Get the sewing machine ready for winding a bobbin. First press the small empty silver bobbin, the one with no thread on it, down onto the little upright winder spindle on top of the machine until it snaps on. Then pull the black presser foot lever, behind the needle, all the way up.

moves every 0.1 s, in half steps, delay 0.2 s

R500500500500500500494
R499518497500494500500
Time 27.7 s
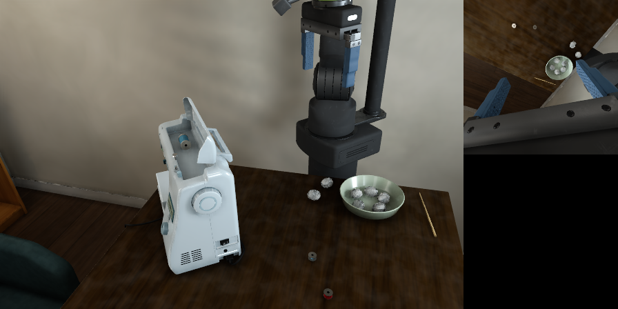C531 R540564418500600500455500589110

R498546495500486500483
R496574494500480500500
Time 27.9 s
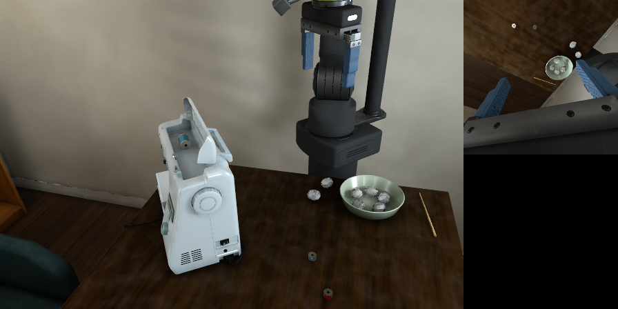C531 R540565418500600500455500589110

R496590492500474500490
R497600490500470500500
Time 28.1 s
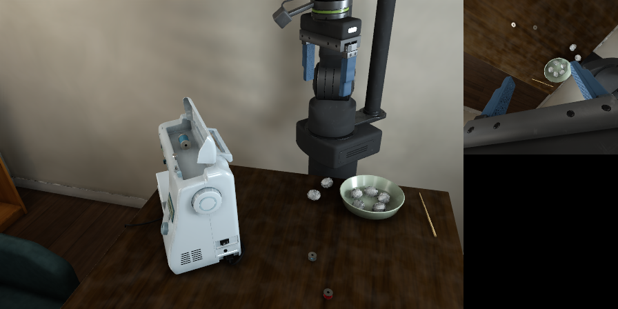C531 R540571418500600500449500586093

R495604490500470500490
R495604492500472500500
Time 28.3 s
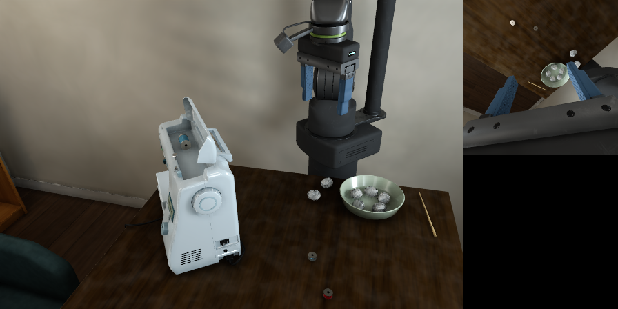C531 R540582417500600500440500580083

R495604492498470499489
R496604492498470499500
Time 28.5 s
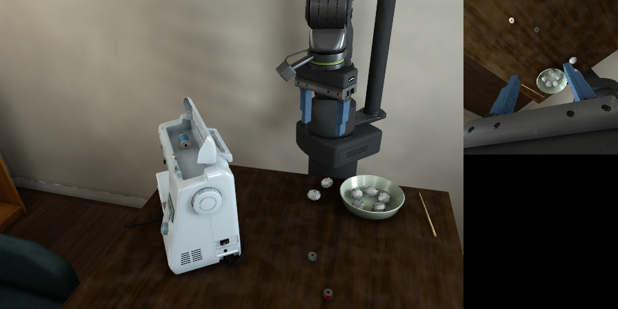C531 R539594416500600501431500573073

R495604490500470500490
R495604490499470502500
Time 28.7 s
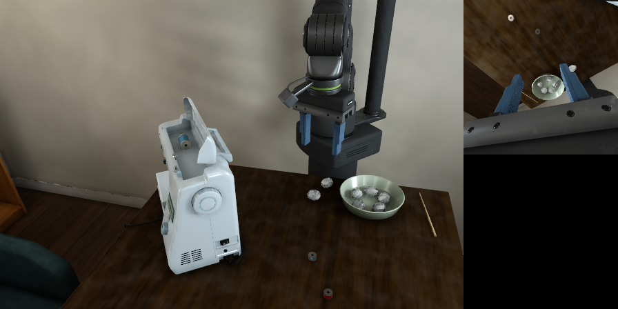C531 R538605415501600500423500564062

R495604490499470502492
R497604490500470500500
